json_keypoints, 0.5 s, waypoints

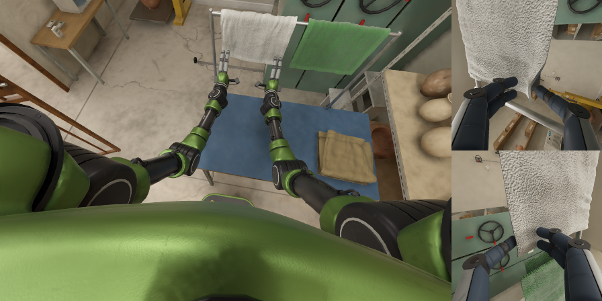R 808 -123 1106, 88 0 47, -47 0 88, 29, tips 0 -23 144, 12 24 146, -12 23 146. L 807 123 1111, 88 0 47, 47 0 -88, 27, tips 0 22 144, 12 -23 146, -12 -23 146. Base. Camera 90 9 1720, 35 6 -94, 16 -99 0
{"right": {"points": [701.9, -122.2, 1049.3, 819.4, -122.7, 1083.9, 796.4, -122.6, 1127.2], "thumb": [0.0, -22.7, 144.3], "index": [11.5, 23.7, 145.9], "middle": [-11.5, 23.3, 146.0]}, "left": {"points": [701.5, 123.6, 1054.6, 818.6, 123.5, 1090.0, 796.4, 123.4, 1131.8], "thumb": [0.0, 21.7, 144.2], "index": [11.5, -22.7, 145.7], "middle": [-11.5, -22.7, 145.7]}, "base": [0.0, 0.0, 0.000]}

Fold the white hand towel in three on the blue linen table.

{"right": {"points": [702.6, -122.2, 1050.8, 815.3, -122.6, 1094.5, 802.0, -122.6, 1119.5], "thumb": [0.0, -12.5, 143.2], "index": [11.5, 13.9, 145.0], "middle": [-11.5, 13.5, 145.1]}, "left": {"points": [702.5, 123.5, 1056.0, 818.3, 123.4, 1093.8, 798.6, 123.3, 1130.8], "thumb": [0.0, 19.9, 144.7], "index": [11.5, -20.4, 145.9], "middle": [-11.5, -20.7, 145.8]}}
